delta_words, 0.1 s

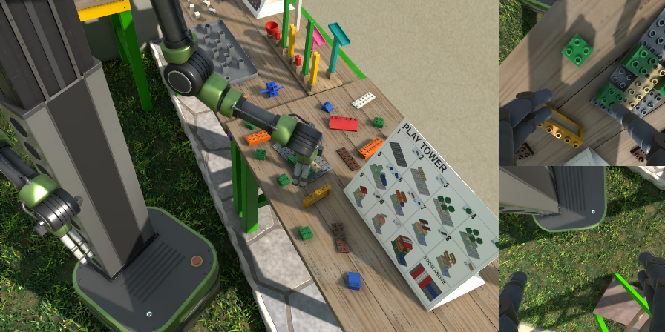R -485 1096 605, 0 100 0, 80 0 -60, 126, tips 0 -75 146, 12 74 147, -12 74 147. L 168 1117 854, 0 100 0, 39 0 92, 69, tips 0 44 146, 12 -42 146, -12 -43 146. Base. Camera 1942, 0 79 62, 100 0 0

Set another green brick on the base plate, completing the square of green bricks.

R right 0i500500500m500500500 L left 2 up 5 away 2 ccw 6 close 21t500488499i500511500m500512500 B500500500
